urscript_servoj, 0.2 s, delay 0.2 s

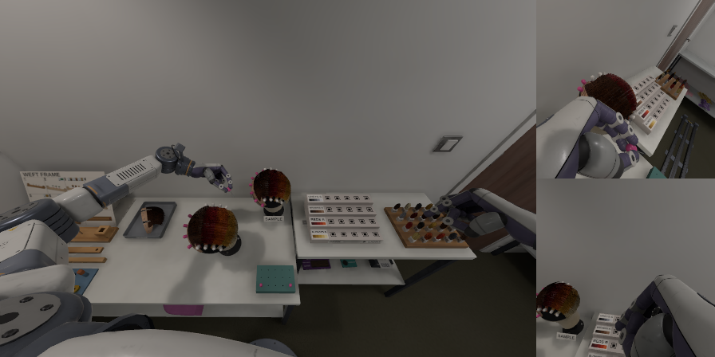R joints 76 102 -80 131 105 -23 24, 439 -284 522, 18 63 -76, 96 5 27, 0, tips 21 44 81, 18 48 125, 6 44 75, -10 40 66, -22 39 59. L joints 47 62 -56 80 134 -61 -9, 530 268 378, -40 -75 -53, -91 41 11, 4, tips 16 -36 124, 24 -55 125, 7 -55 126, -10 -43 56, -22 -42 51. Torso joints 892. Base. Head 13 44. Camera 130 19 857, 70 17 -70, 23 -97 0
servoj([1.3269, 1.7854, -1.3931, 2.2939, 1.8395, -0.3993, 0.4239]) # right
rq_move(255) # right
set_thumb([0.021, 0.044, 0.081]) # right
set_index([0.018, 0.048, 0.125]) # right
set_middle([0.006, 0.044, 0.075]) # right
set_ring([-0.010, 0.040, 0.066]) # right
set_little([-0.022, 0.039, 0.059]) # right
servoj([0.8257, 1.0875, -0.9845, 1.3972, 2.3323, -1.0711, -0.1495]) # left
rq_move(246) # left
set_thumb([0.016, -0.036, 0.124]) # left
set_index([0.024, -0.055, 0.125]) # left
set_middle([0.007, -0.055, 0.126]) # left
set_ring([-0.010, -0.043, 0.056]) # left
set_little([-0.022, -0.042, 0.051]) # left
set_torso([0.892])
set_base([0.000, 0.000, 0.0000])
set_head([0.2334, 0.7693])

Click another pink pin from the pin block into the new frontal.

servoj([1.3268, 1.7846, -1.3922, 2.2933, 1.8387, -0.4007, 0.4252]) # right
set_index([0.017, 0.048, 0.125]) # right
set_middle([0.006, 0.043, 0.075]) # right
servoj([0.8066, 1.0743, -0.9290, 1.0594, 2.3953, -1.3343, -0.3610]) # left
rq_move(255) # left
set_thumb([0.016, -0.045, 0.121]) # left
set_index([0.023, -0.052, 0.124]) # left
set_middle([0.006, -0.049, 0.123]) # left
set_ring([-0.011, -0.042, 0.056]) # left
set_little([-0.021, -0.042, 0.051]) # left
set_base([0.000, 0.000, 0.0001])
